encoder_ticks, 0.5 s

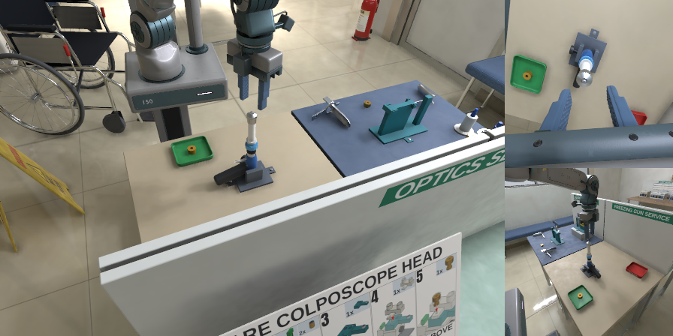R joints -33 29 -20 79 10 75 72, 583 189 268, -1 -1 -100, 85 52 -1, 44. Torso joints 485. Base. Camera 1160 16 676, -66 20 -72, 28 96 1
1672,2377,1822,2942,2156,2896,2862,44,485,0,0,2048

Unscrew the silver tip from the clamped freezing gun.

1595,2396,1696,2941,2227,2909,3452,44,485,0,0,2048
